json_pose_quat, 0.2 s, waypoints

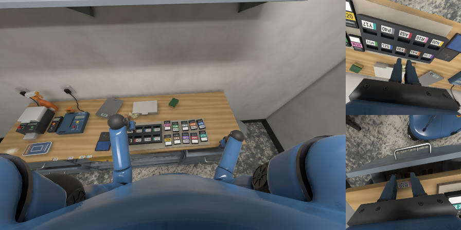R 336 -390 11, 0 0 -100, -2 100 0, 37. L 444 247 184, 30 2 -95, -8 100 0, 13. Base. Camera 100 -4 869, 54 -3 -84, -6 -100 0
{"right": {"position": [0.336, -0.390, 0.011], "rotation": [0.001, 0.010, -1.000, -0.002], "gripper": 0.037}, "left": {"position": [0.444, 0.247, 0.184], "rotation": [0.150, -0.040, 0.988, 0.005], "gripper": 0.013}, "base": [0.000, 0.000, 0.000]}

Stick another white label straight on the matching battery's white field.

{"right": {"position": [0.336, -0.390, 0.014], "rotation": [0.000, 0.010, -1.000, -0.002], "gripper": 0.034}}
